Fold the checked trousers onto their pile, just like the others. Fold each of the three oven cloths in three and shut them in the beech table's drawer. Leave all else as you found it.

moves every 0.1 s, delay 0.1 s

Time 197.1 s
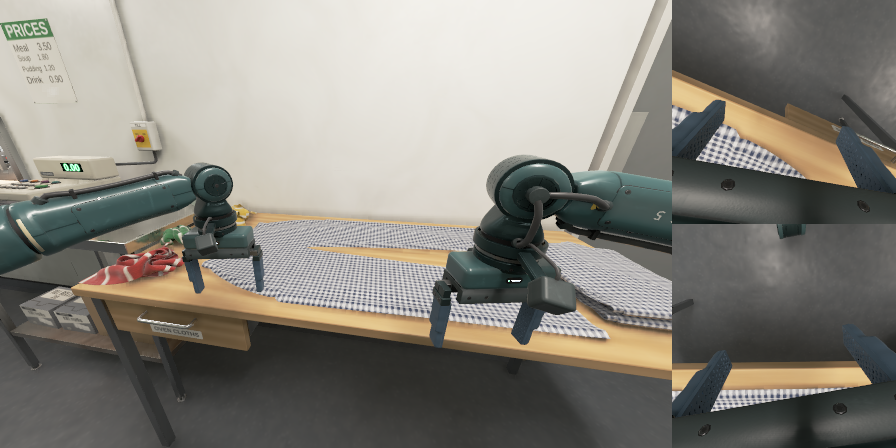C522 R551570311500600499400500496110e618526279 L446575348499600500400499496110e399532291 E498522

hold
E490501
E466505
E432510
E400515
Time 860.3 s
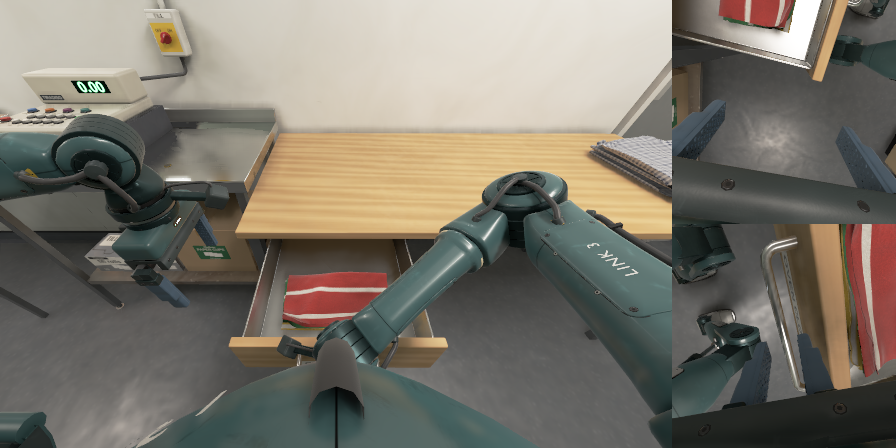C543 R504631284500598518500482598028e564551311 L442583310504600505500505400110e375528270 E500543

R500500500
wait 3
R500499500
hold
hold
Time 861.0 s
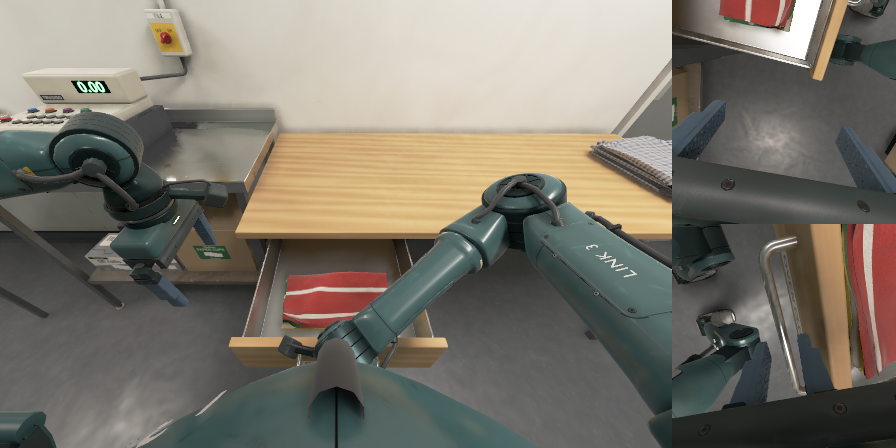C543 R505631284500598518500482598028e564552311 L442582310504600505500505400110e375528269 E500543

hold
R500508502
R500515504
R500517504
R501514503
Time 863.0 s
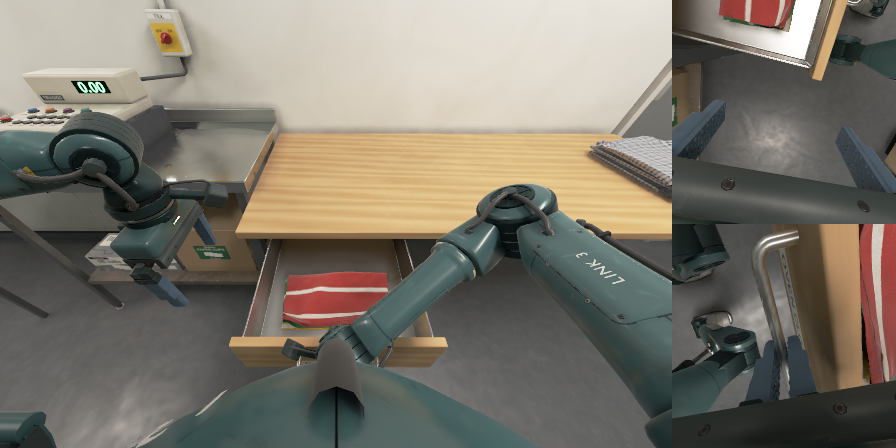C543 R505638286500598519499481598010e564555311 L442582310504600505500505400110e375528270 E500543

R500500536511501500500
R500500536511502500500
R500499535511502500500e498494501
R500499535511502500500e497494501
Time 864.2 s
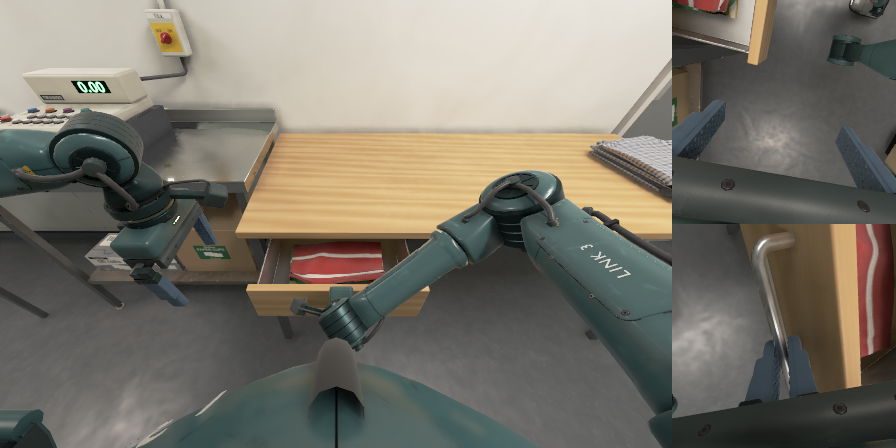C543 R505638320500584554499446584010e564551311 L442582310504600505500505400110e375527269 E500543

R501498535512502500500
R501497535512502500500
R501497534512502501500
R501497534512502501500e494501500
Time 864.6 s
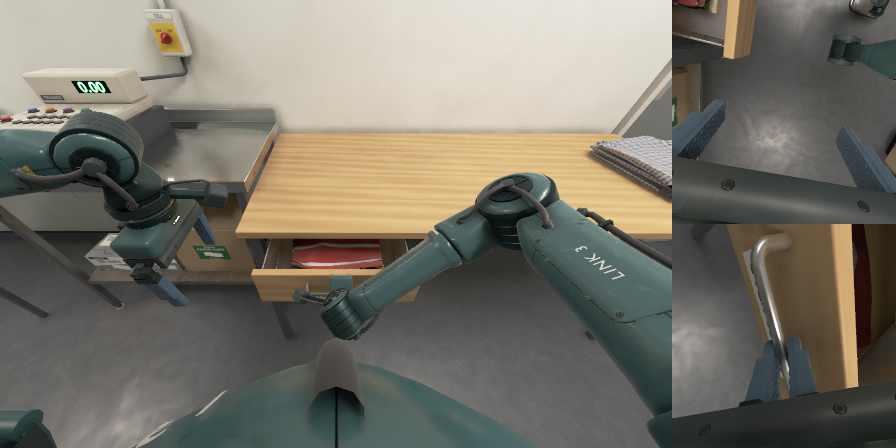C543 R505638331500576565499435576010e563552311 L442582310504600505500505400110e375527269 E500543

R501497534512502500500
R501497535513502500500
R501496534513502501500
R501496533512502501500
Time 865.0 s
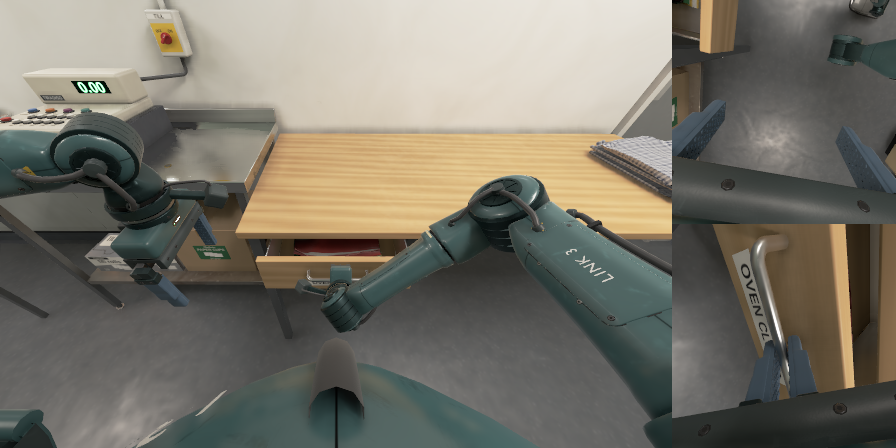C543 R505638343500566575499425566010e561553311 L442582310504600505500505400110e375527270 E500543

R501496533512502501500e493504499
R501497533512502501500e485498500
R501497528509502501500e482494501
R501497521507502501500e485493501
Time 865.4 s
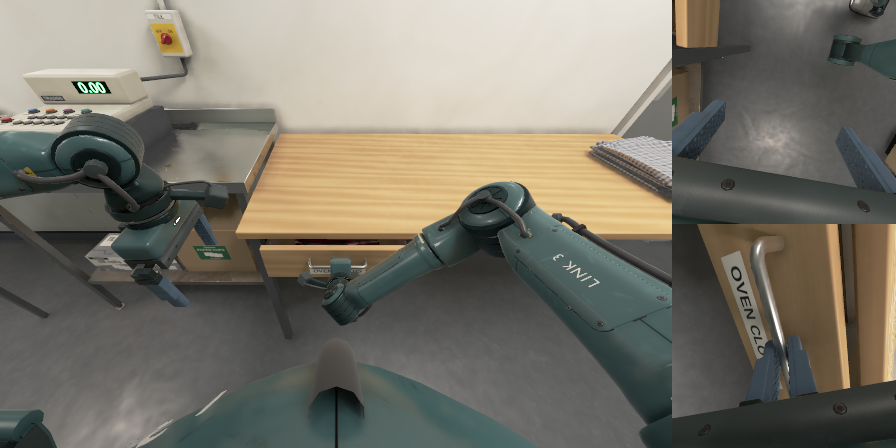C543 R505638353500554584499416554010e557555311 L442583310504600505500505400110e375527270 E500543

R501497514e492498500
hold
hold
hold
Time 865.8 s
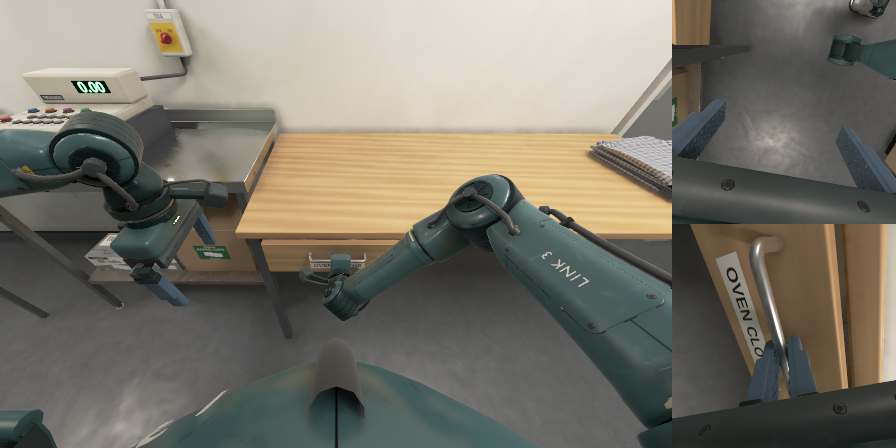C543 R505637357500550587499413550010e553553311 L442582310504600505500505400110e375527269 E500543

hold
R501497508
R501497510504502501500e492498500
R501497512506502501500e490499499
R501496513e493499499
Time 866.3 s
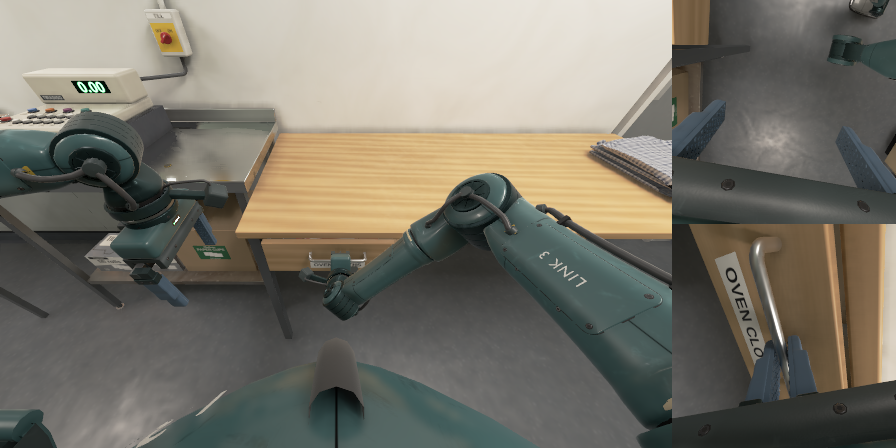C543 R505637358500548588499412548010e552552311 L442582310504600505500505400110e375527269 E500543

R501496513e497499500
R501496513503502501500e497500500
R501496512e497500500
R501496513503502501500e497500500
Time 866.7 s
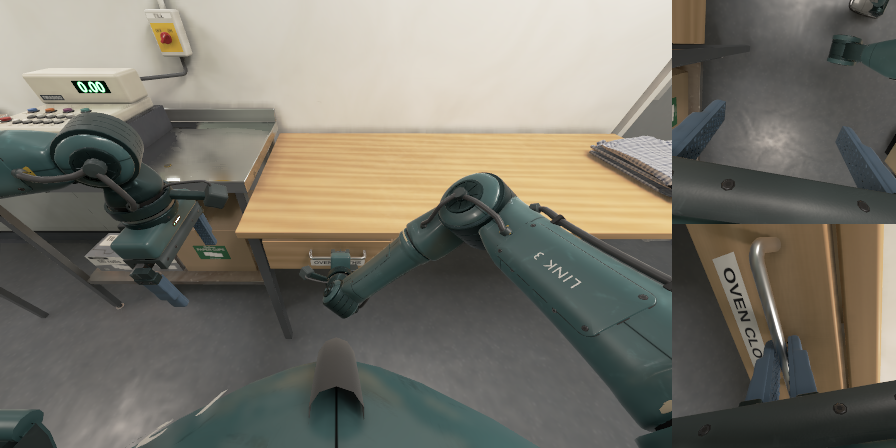C543 R505637360500546589499411546010e550552311 L442582310504600505500505400110e376527269 E500543

R501496513
R501496513
R501496513
R501496513
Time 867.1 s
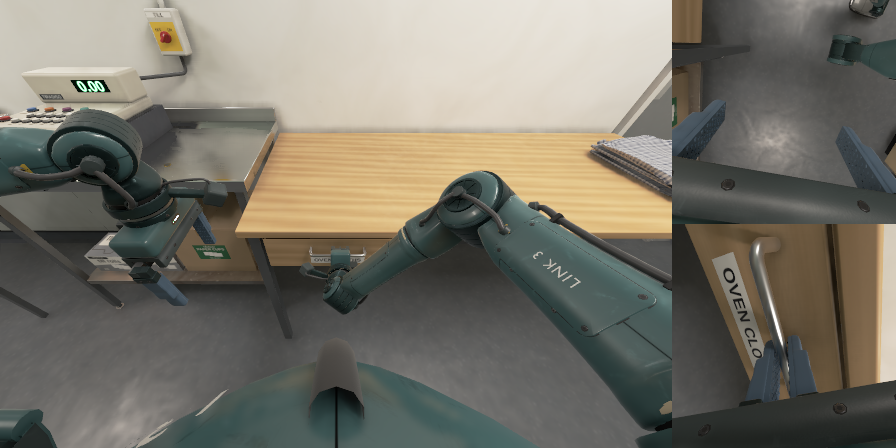C543 R505637363500546589499411546010e549551311 L442582310504600505500505400110e375527269 E500543

R501496512
R501496512
R501496513
R501496513
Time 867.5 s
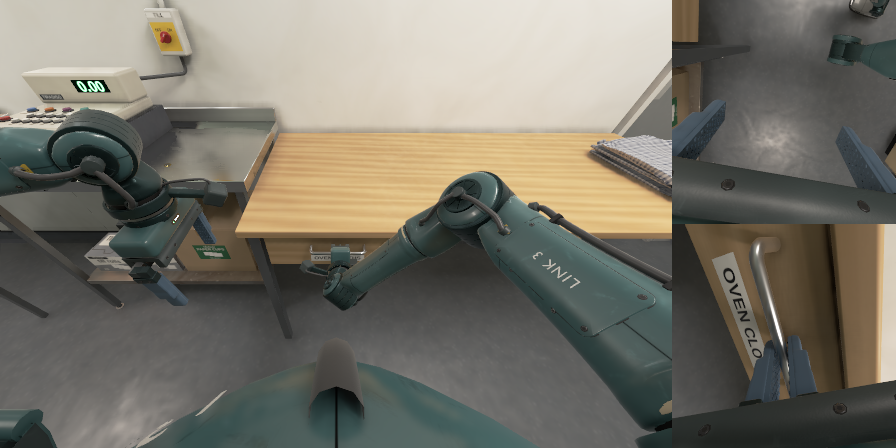C543 R505637365500546589499411546010e549551311 L442582310504600505500505400110e375527269 E500543

R501496513
R501496513
R501496513
R501496514
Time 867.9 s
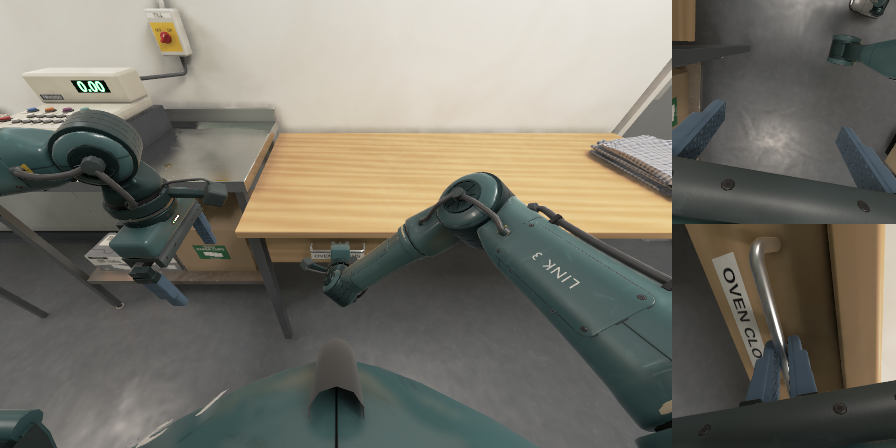C543 R505637367500546589499411546010e549552311 L442582310504600505500505400110e375527270 E500543

R500501501500500500500
hold
hold
hold
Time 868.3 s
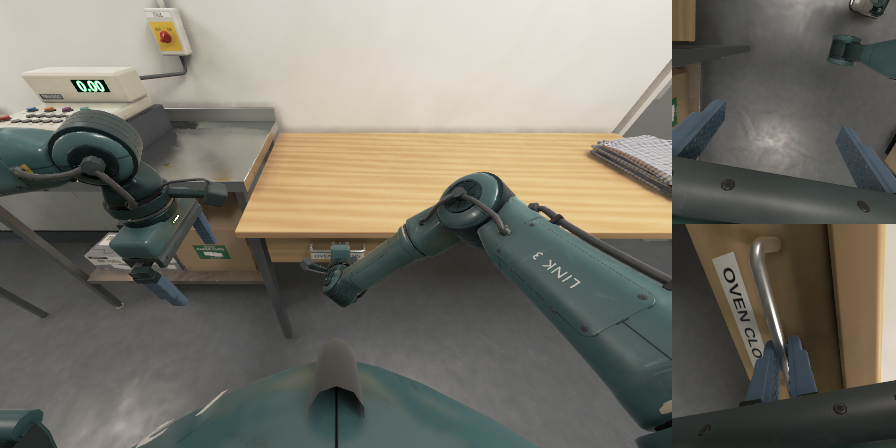C543 R505637366500546589499411546010e550552311 L442582310504600505500505400110e376527269 E500543

hold
hold
R500500500
hold
hold
hold
R500500500500500500516
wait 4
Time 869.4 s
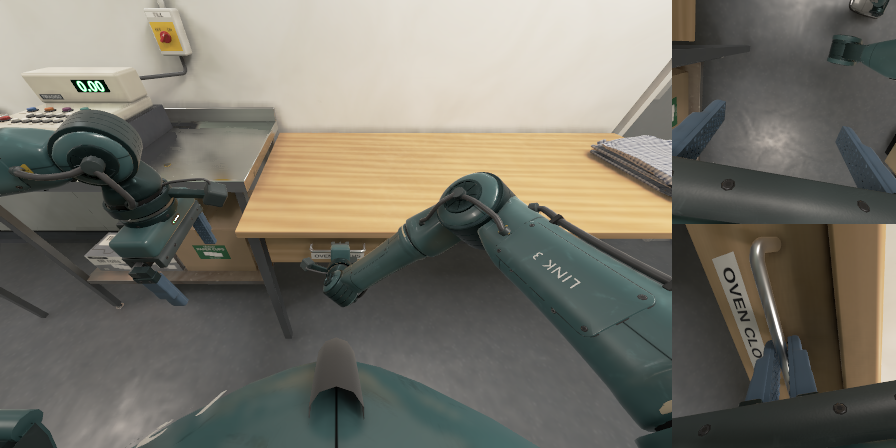C543 R505637366500546589499411546010e550552311 L442582310504600505500505400110e376527269 E500543

hold
hold
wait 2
R500500499
R500498496
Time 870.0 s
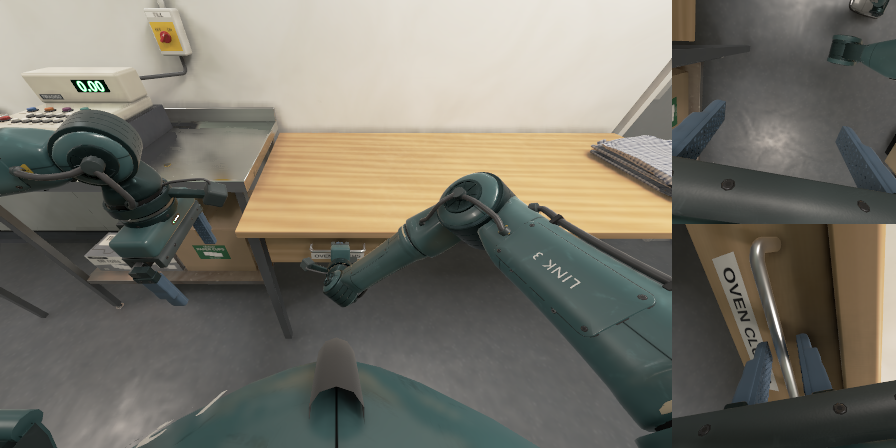C543 R505637366500546589499411546026e550552311 L442582310504600505500505400110e376527269 E500543

R500495490
R500491484500500500519
R500489477
R501485473499500500540
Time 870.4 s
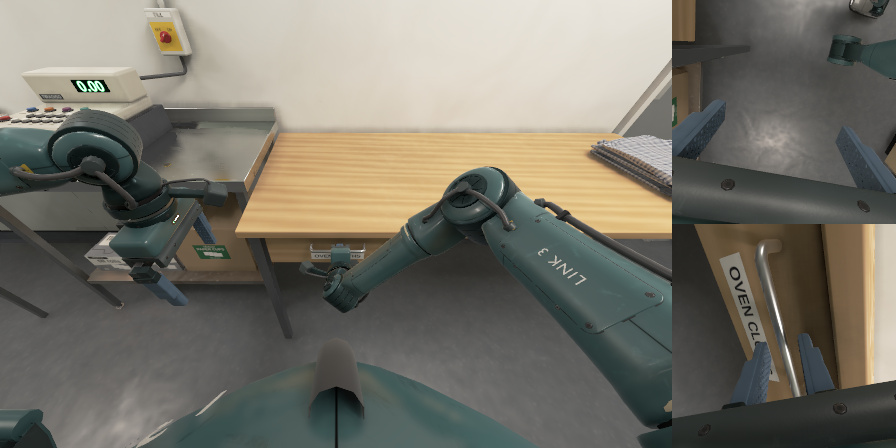C543 R505634361500546589499411546033e550550311 L442582310504600505500505400110e376527269 E500543

R506479469494500501533
R513473467488501501540e521463502 Le500500500
R519471468484500501540e529455500
R522472470483500500540
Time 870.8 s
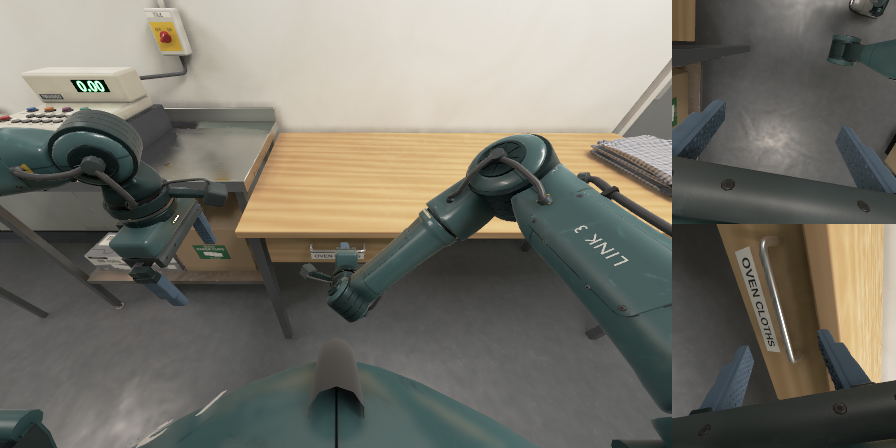C543 R509624347500556583500417556069e556540312 L442582310504600505500505400110e375527269 E500543

R526471471483500500537
R529472471482500499500e546464486
R532471472482500499500e555472481
R534471472482500500500e561480475
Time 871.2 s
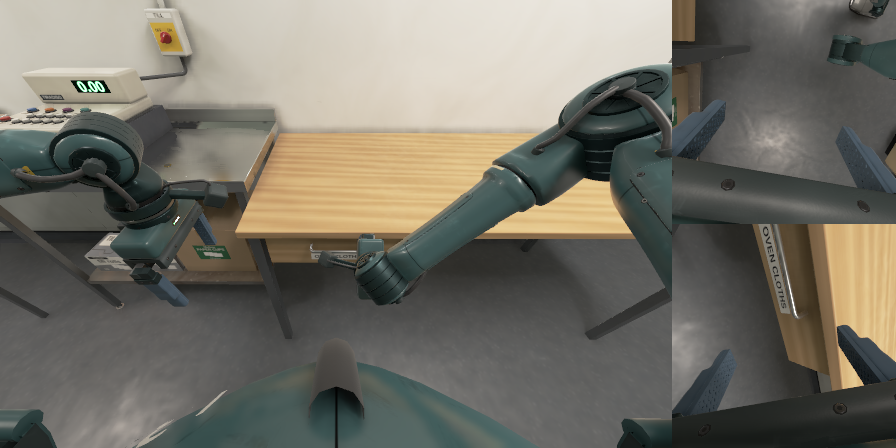C543 R520612335500575566500434575105e572522309 L442582310504600505500505400110e376527269 E500543

R535471474482500500500e557479470
R536472474482500500500e552479465
R537472476482500500500e552488461
R538474477482500499500e549496460
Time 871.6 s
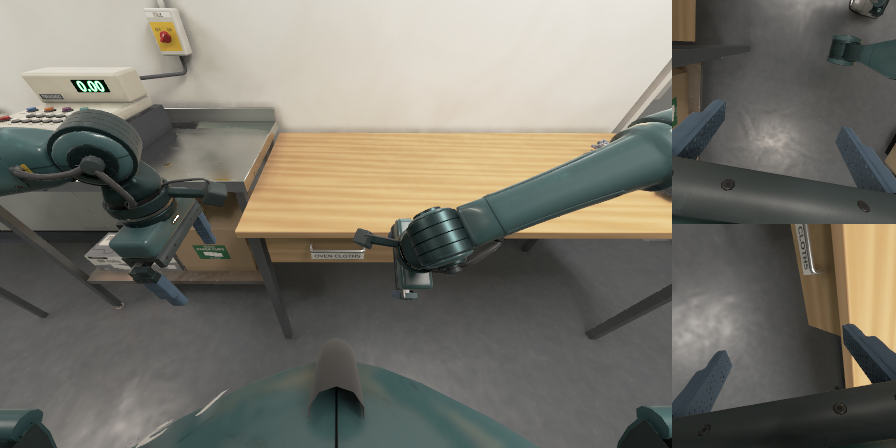C543 R535599323500590544500456590110e596513297 L442582310504600505500505400110e376527269 E500543

R537475479482500499500e541497460
R536475481483500500500e534498461
R533478484484500500500
R531482487486501500500
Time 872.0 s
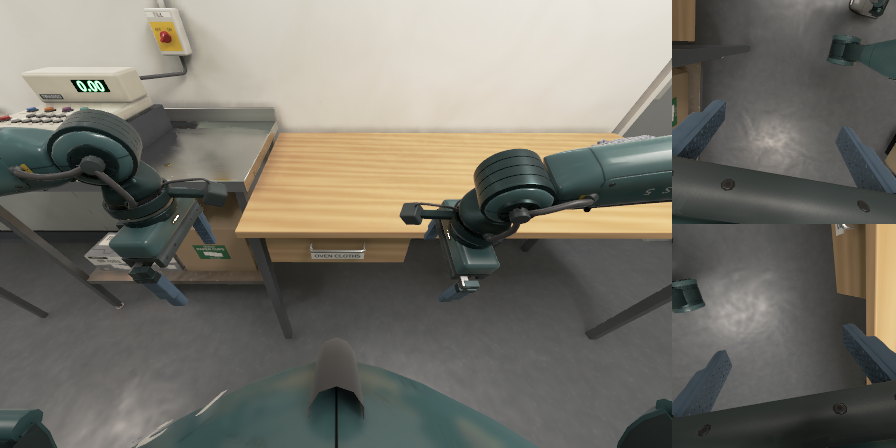C543 R550589314500598521500479598110e615512280 L442582310504600505500505400110e376527269 E500543

R524487490489501500500
R517490492492500500500
R509495496495500500500
hold
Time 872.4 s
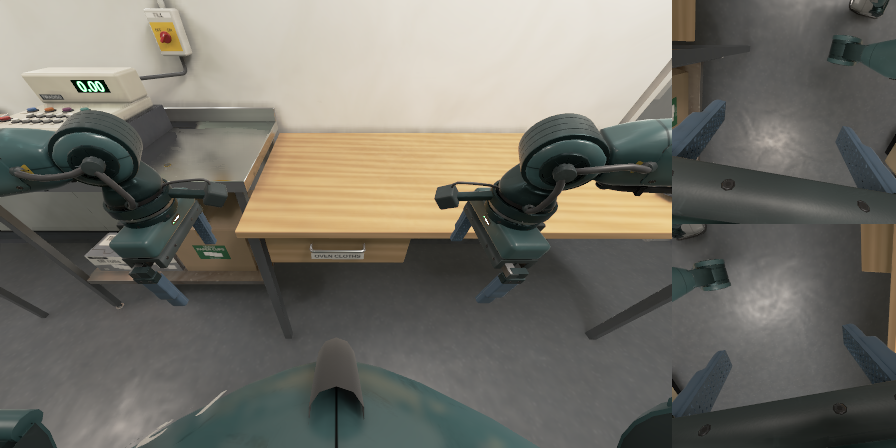C543 R559583310500600507500493600110e622514270 L442582310504600505500505400110e375527269 E500543

hold
R500500500
hold
hold
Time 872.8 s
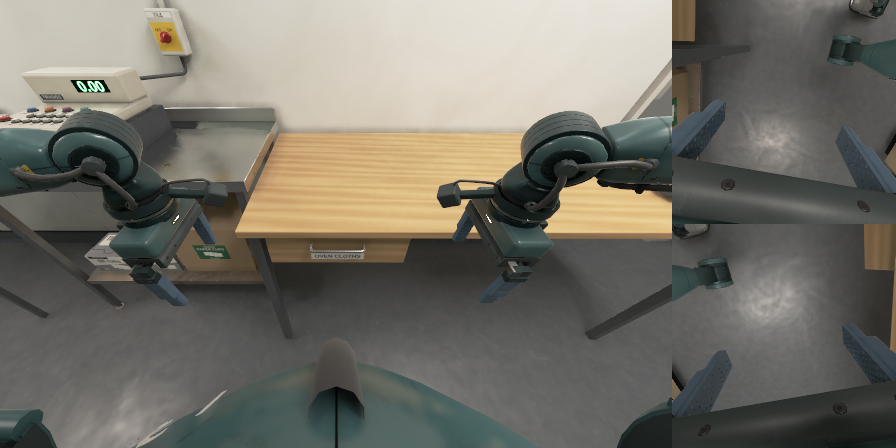C543 R559583310500600506500494600110e623514270 L442582310504600505500505400110e376527269 E500543

hold
hold
hold
hold
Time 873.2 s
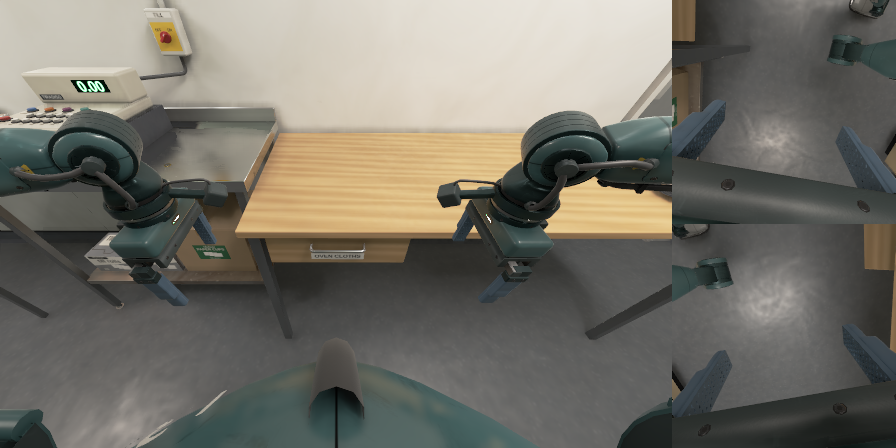C543 R559583310500600506500494600110e623514270 L442582310504600505500505400110e376527269 E500543

done
